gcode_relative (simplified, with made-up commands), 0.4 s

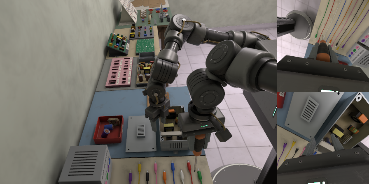R 531 -27 94, 0 0 -100, -66 -75 0, 52. L 419 224 272, 0 0 -100, 98 18 0, 29. Camera 528 615 782, 9 -79 -61, -99 -4 -10

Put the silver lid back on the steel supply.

T1 G91 G1 X43.5 Y-16.9 Z0.4 A-0.1 B-0.4 C-27.7 S51.8
T2 G91 G1 X0.0 Y0.0 Z0.0 A0.0 B0.0 C0.0 S0.2
